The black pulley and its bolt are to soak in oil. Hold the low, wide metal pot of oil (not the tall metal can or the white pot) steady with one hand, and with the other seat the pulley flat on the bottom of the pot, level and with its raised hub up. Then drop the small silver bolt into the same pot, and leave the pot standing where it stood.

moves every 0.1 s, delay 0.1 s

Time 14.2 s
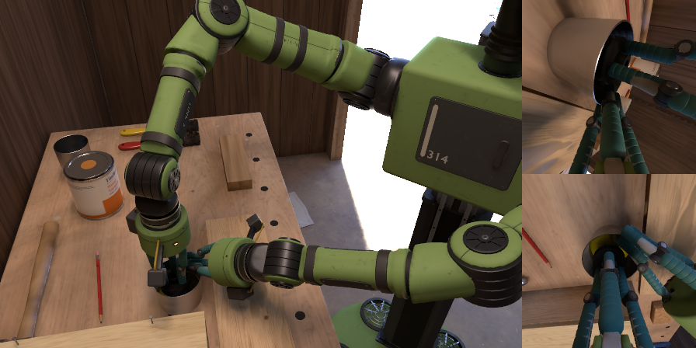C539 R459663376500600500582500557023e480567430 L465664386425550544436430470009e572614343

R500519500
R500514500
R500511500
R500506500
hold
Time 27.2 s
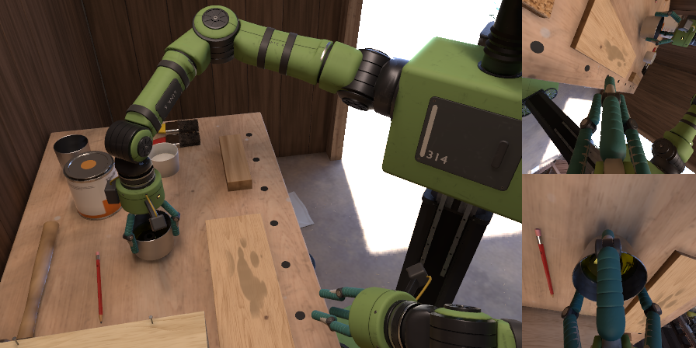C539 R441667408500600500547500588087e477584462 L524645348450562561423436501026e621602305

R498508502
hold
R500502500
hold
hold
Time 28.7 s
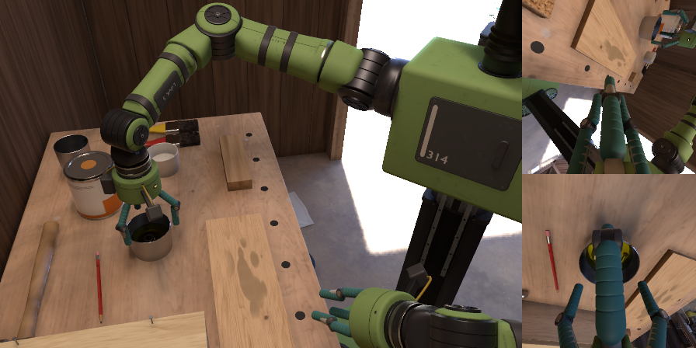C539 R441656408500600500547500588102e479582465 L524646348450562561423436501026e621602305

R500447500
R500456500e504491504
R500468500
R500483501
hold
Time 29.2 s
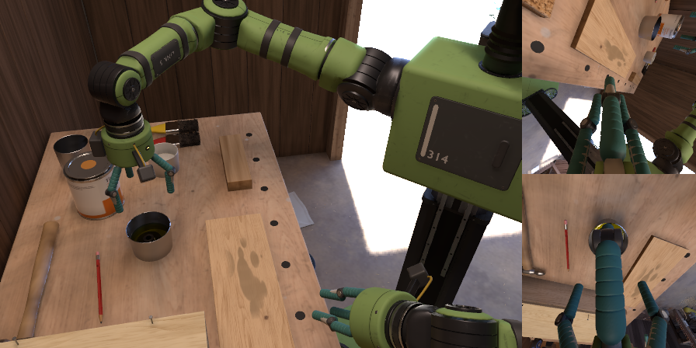C539 R441638408500600500547500588102e480578466 L524645348450562561423436501026e621601305

hold
hold
hold
hold
hold
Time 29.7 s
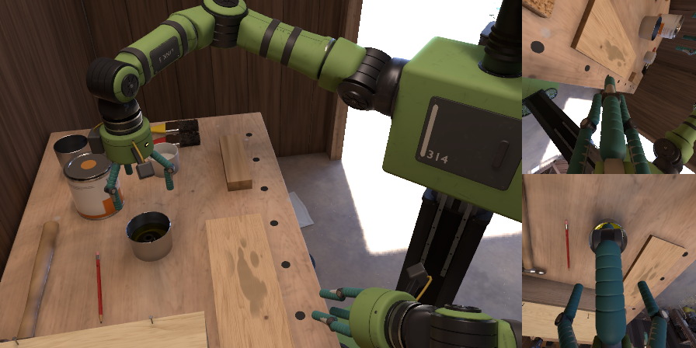C539 R441638408500600500547500588102e480578466 L524646348450562561423436501026e621601305

hold
hold
hold
hold
hold
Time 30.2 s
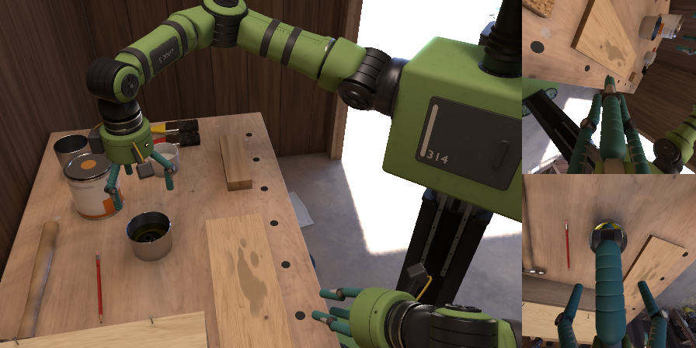C539 R441638408500600500547500588102e480578466 L524646348450562561423436501026e621601305

hold
hold
hold
hold
hold
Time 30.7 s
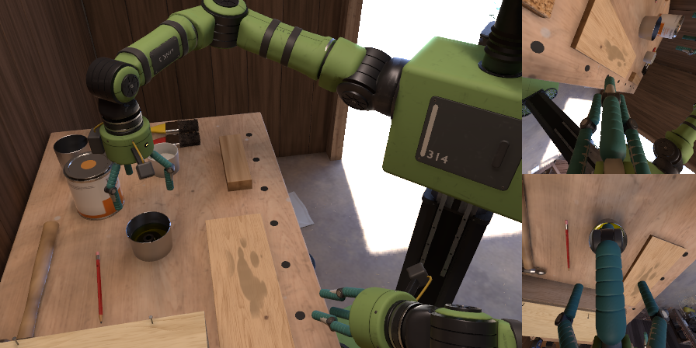C539 R441638408500600500547500588102e480578466 L524645348450562561423436501026e621601305

done
